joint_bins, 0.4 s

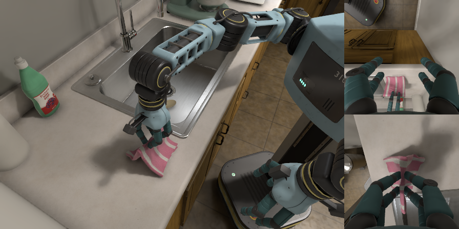R joints 102 -3 -95 34 -77 91 -92, 608 -12 264, 7 7 -100, 64 -77 -1, 0, tips 19 -5 132, 19 11 132, -19 8 132, -19 -8 131. L joints 132 71 -112 124 -72 78 97, 426 217 296, 25 -24 -94, 71 71 1, 77, tips 18 46 132, 19 -46 131, -19 -47 131, -19 46 131. Torso joints 638. Camera 652 325 775, -18 -61 -77, -96 29 0

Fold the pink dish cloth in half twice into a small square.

132 126 130 124 131 129 184 0 128 128 128 128 128 128 128 128 128 128 128 128 128 128 128 128 128 128 128 176 128 128 128 128 128 128 128 128 128 128 128 128 128
